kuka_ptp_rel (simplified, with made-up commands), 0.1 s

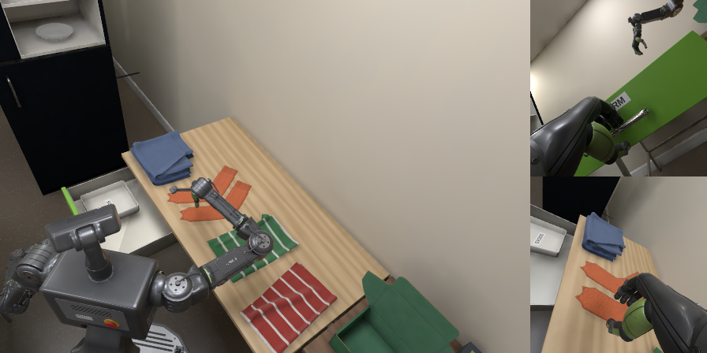R joints 87 47 -71 111 68 -81 46, 504 -147 1009, 0 0 -100, 96 29 0, 37, tips 15 21 124, 21 73 125, 4 72 125, -12 73 121, -28 75 109. L joints -9 30 22 62 130 -81 -114, 374 376 707, 60 -57 -56, -39 41 -83, 32, tips 15 -23 124, 21 -70 125, 4 -70 125, -13 -70 122, -27 -73 109. Torso joints 370. Base. Camera -447 -412 2217, 70 0 -72, 14 -98 14

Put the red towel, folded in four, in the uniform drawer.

R: GRIP(36.6)
L: PTP_REL {A1 -1.23, A2 0.71, A3 1.17, A4 0.47, A5 0.64, A6 -0.87, A7 0.49}
L: GRIP(31.5)
